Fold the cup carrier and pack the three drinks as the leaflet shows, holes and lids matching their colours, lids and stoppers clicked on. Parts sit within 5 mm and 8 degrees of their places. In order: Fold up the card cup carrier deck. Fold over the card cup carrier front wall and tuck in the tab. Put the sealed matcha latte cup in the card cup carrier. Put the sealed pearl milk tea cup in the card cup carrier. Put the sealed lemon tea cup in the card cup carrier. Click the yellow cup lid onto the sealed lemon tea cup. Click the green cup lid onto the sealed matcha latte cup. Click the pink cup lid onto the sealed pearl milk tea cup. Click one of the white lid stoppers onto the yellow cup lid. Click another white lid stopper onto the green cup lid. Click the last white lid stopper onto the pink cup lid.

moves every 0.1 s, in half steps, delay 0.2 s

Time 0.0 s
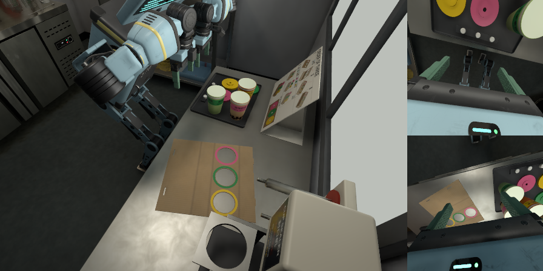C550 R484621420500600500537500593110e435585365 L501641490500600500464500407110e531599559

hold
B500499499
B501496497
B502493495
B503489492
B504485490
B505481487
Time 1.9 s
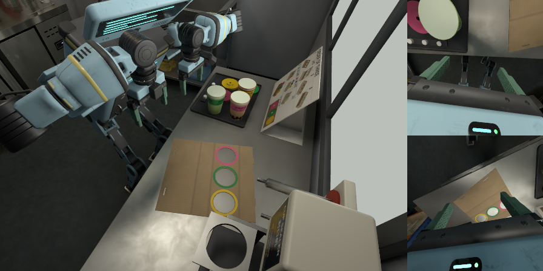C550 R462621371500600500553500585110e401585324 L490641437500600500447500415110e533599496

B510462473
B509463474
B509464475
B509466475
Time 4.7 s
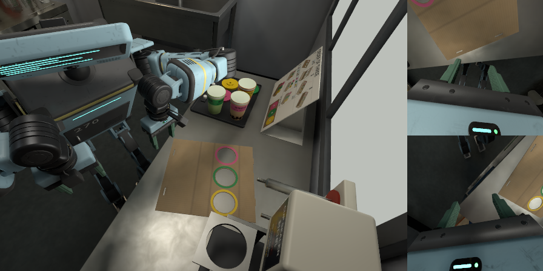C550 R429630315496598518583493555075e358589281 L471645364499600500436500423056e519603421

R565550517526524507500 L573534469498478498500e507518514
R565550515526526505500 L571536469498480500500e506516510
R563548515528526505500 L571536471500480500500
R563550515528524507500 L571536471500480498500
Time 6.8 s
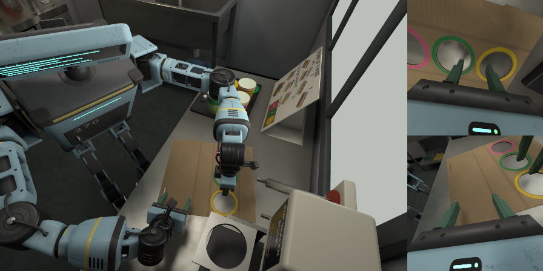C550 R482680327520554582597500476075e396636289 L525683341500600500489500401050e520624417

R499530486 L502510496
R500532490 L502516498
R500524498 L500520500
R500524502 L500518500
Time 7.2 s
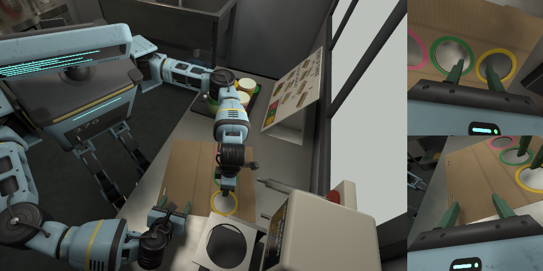C550 R482684325520554582597500476075e396637289 L525684340500600499490499400050e520624417

R500524500 L500516500
R498532500 L500512500
R498540498 L500514500
L500516500
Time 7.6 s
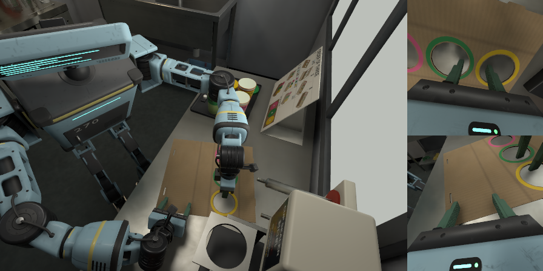C550 R482686325520553582597500476075e397640291 L525687340501600499490499400050e520626417

hold
hold
L500516500502500502460
L500516500502500502460
L500516500502500502460
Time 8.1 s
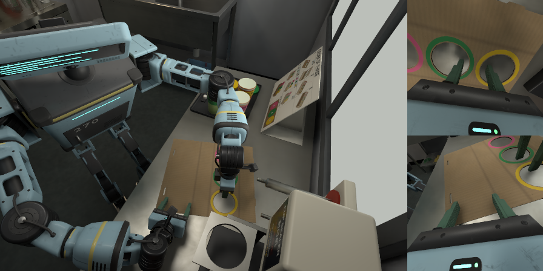C550 R482686325520551583597500476075e398641291 L525687340501600499490499400050e520626417

L502516500502500500460
hold
hold
L502510498500500498500
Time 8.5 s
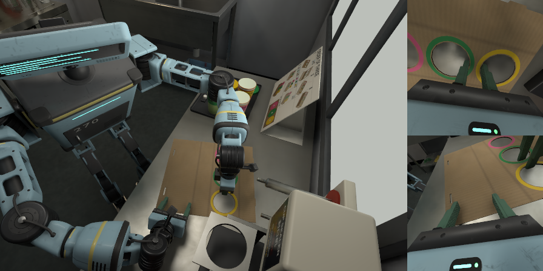C550 R482686325521551583597500476075e397641291 L525687341500600499490499400028e520626417

R498540498 L504498498500500494500
L502486498501500488500
L502472498499500482500
L498464498499500478500
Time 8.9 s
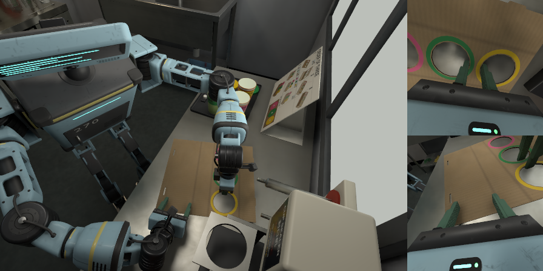C550 R482686325521551584597500476075e397641291 L525686341503600499490499400027e520626417

L494454498497500474500
L488450499495500470500
L482450499495500468500
L478452499497500470500
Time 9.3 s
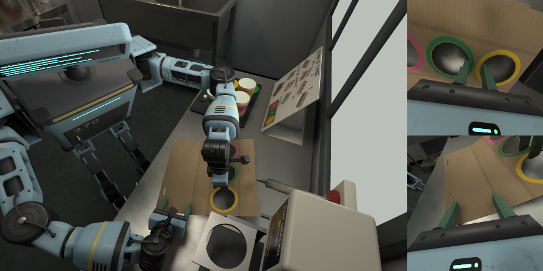C550 R482686325521551584597500476075e398641291 L524678341523597497490500400028e520621418

L472452499497500470500
L468454501497500470500
L466460501497502468500
L466466501497502466500
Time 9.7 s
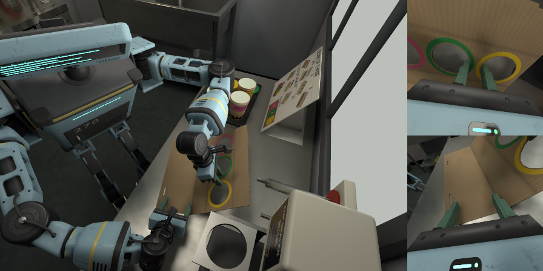C550 R482686325520551584597500476075e398641291 L518668342547588495491499400027e519614416

L462470500497500466500e478466463
L458474500497500466500e468452455
L456478500497500466500e460450448
L456482500497502468500e456454448
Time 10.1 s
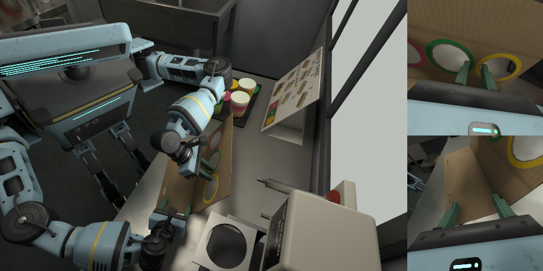C550 R482686325520551583597500476075e398641291 L510661343568573493491499400027e516608409

L460488498497502472500e454460450
L472492499499500480500e462472460
Le481486481
L498498496500500498500
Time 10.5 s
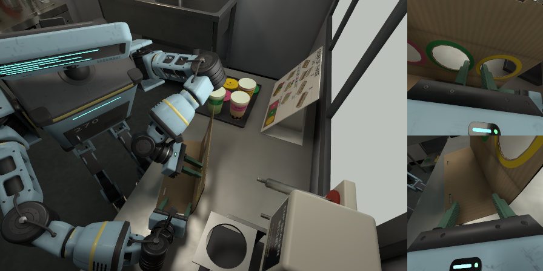C550 R482686325520551584597500476075e398641291 L501659343582556492490499400027e507598399

hold
L500498496
L500500498500500500500
hold
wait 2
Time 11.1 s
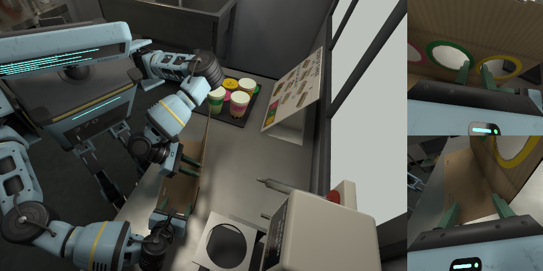C550 R482686325521551584597500476075e398641291 L500658344583555492490499400027e505597396

hold
hold
hold
hold
L502502498500500500533
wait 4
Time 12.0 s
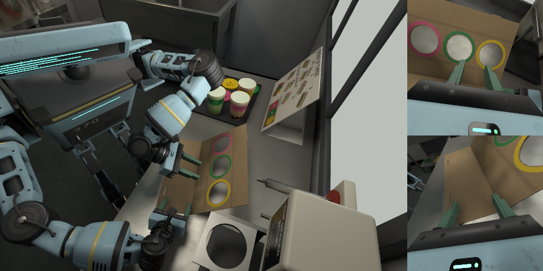C550 R482686325521551584597500476075e398641291 L500658344583555491490499400051e505597397

hold
L508500498502500504500
L532488501503500514500e516476537
L556476506503500526500e533468569
L568470511505500534500
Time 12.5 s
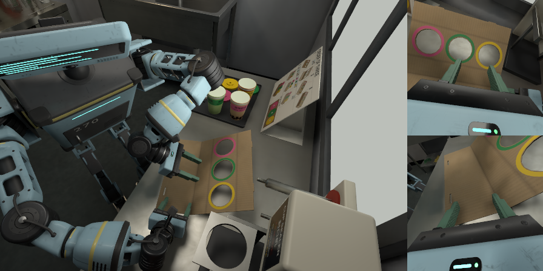C550 R482686325521551584597500476075e398641291 L501658344583556492490500400060e505597397

L572470511504500538500
L572470511504500538500
L570472511504500538500
L568476509504500538500
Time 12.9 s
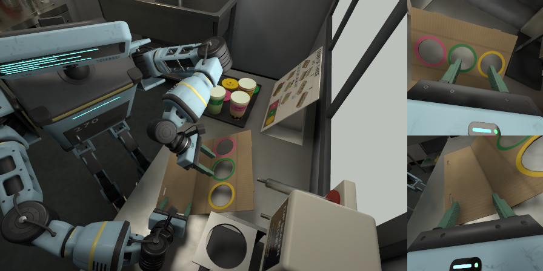C550 R482686325521551584597500476075e398641291 L513652346568573493490500400060e513592414

L568482509504500538500
L572490511504500536500
L574496511504500536500
L574506511504500536500
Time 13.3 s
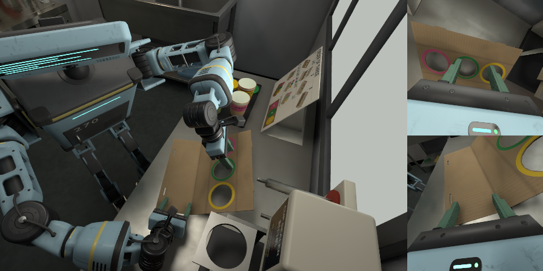C550 R482686325521551584597500476075e398641291 L528646349544590496490500400060e518594426

L574514511504498536500
L568524511504498536500e501520476
L560532509504500536500e498524464
L550552506503500532500e498534462
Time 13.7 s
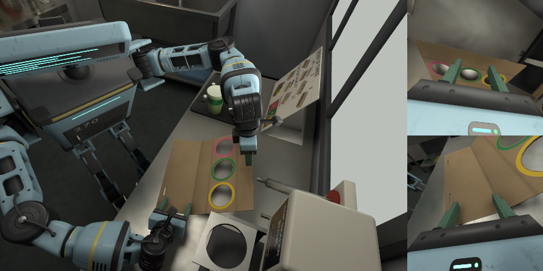C550 R482686325521551584597500476075e398641291 L543646352517599498490500400060e520599427

L538574504503500526500
L520594503503500520500
L502590500503502516500
L484538497503512514500
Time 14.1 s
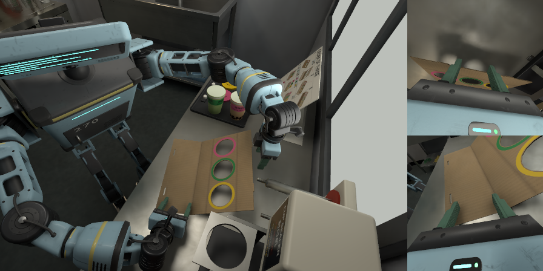C550 R482686325520551584597500476075e398641291 L554656354492600500490499400060e519606419

L468476495501522512500
L458438490500530506500
L454426488500534500500
L445426484500536496500
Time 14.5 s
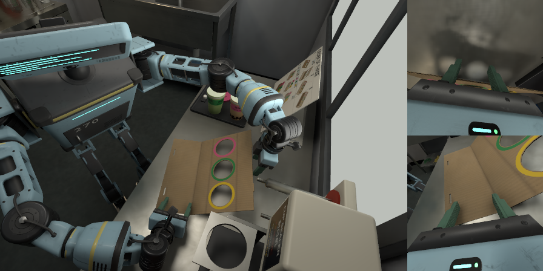C550 R482686325520551584597500476075e398641291 L551666354482598503484500401060e519612416

L437432481500536494500
L431442479498536494500
L427450477496536496500
L423458477496536496500e490468502
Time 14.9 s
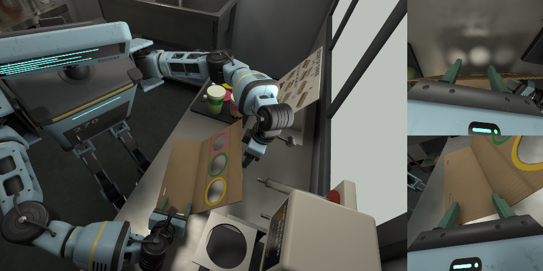C550 R482686325520551584597500476075e398641291 L538648351485599507456500410060e518603417

L419466477496536494500e490472498
L415476476494538496500e490476492
L411486474494538496500
L409494474494536496500
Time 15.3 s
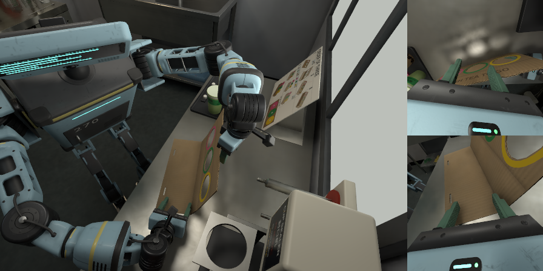C550 R482686325520551584597500476075e398641291 L521638347493599507433500425060e516596418

L411502474494536498500
L415512476492536498500
L421522477492536498500
L425534475490536498500
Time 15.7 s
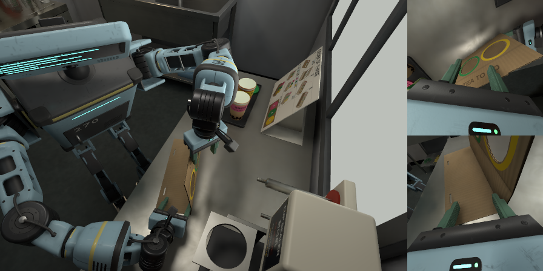C550 R482686325520551584597500476074e398641291 L501635343498600503415500447060e514594415

L431546475490534498500e495512480
L435556477490534500500e497524476
R502540498486502503500 L439566479490536500500e501538476
R502542498474502507500 L445576480488536499500e505544482
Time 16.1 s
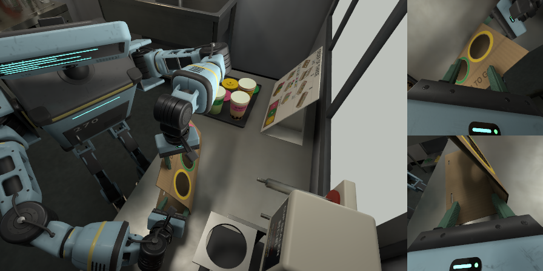C550 R481686325520551584597500476073e397641291 L484641338502600496404501472060e512595410

R502542500462500508500 L451586482488534501500e503544482
R502542502460498510500 L461590486492530502500
R502542504466498509500 L474590491496524502500
R502542504478498505500 L492582494500514502500
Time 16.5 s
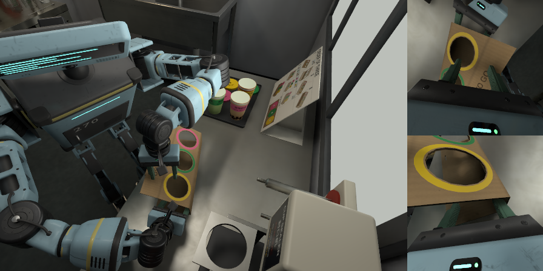C550 R482686325520561577597500475074e397636290 L471657335500599488400500499060e513604405

L506568494500504500500
L518550495
L522542493
L518530495
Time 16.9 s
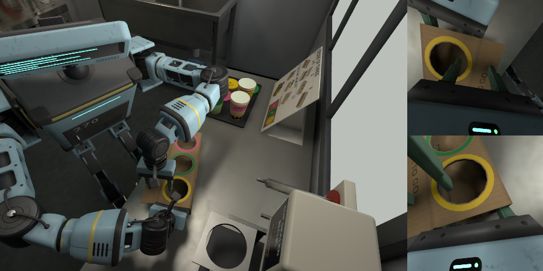C550 R482686325518571569597500475074e398631290 L467672334498599486401500510060e513613403

R500540504488500503500
hold
hold
L512512497500498496460
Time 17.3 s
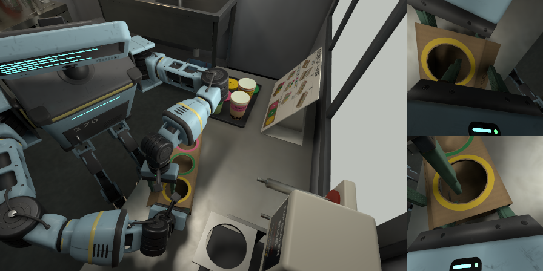C550 R482686325517570569597500476074e398632290 L469676333497599486401498511061e514615403

L512512497500498496460
L512512497500498496460
L516508497500498496460
L512506497500498498490
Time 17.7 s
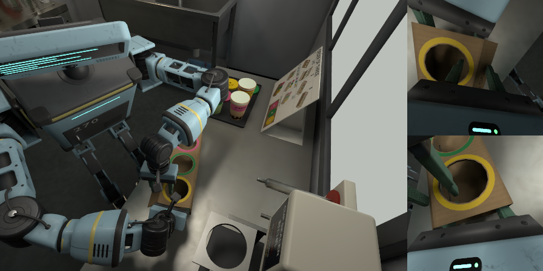C550 R482686325517570569597500476073e398632290 L468677333497599486401498511044e514615403

L504506498500500498490
L506506498500500498490
L504504498500498498490
L502504498500498498491
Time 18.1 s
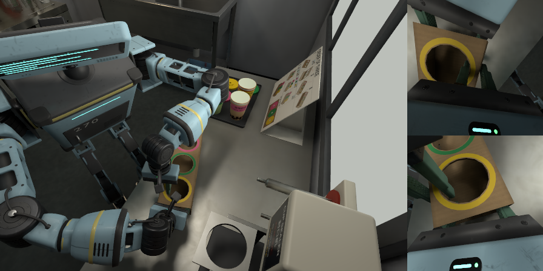C550 R482686325517571568597500476074e398631290 L470677333498599486401499510021e514616403

L502502498500498498491
L502502498500498498491
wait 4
R500540504506500498500 L500504498502498508500
R500538502518500495500 L496506498503498516500
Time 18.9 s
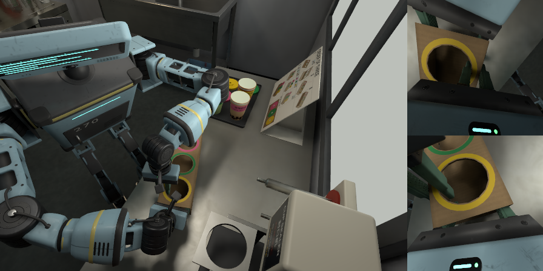C550 R482686325517571568597500476074e398631290 L470677333498599486401499510017e514616403

R500538500520502495500 L498508498501498514500
R500538496516502497500 L502510498
R500540494506502498500 L504510498
hold
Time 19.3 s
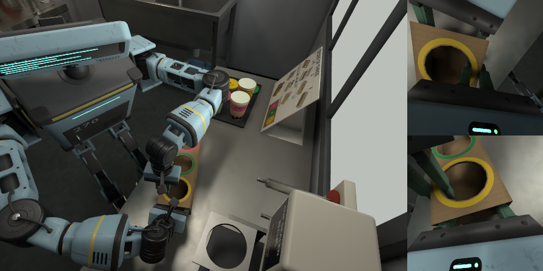C550 R482686325518562576597500477074e397637290 L469678333491599487401493510018e514618405

hold
L508506498500498492500
L510504498499498486500
L514504497499498484500
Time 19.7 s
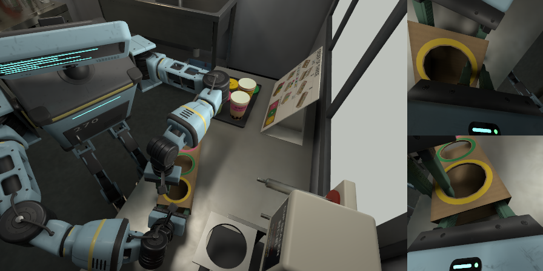C550 R482686325520555581597500476074e397639291 L469678333490599487401491510017e515618405

L516504497501498488500
L518504497
L518506497
L510508498
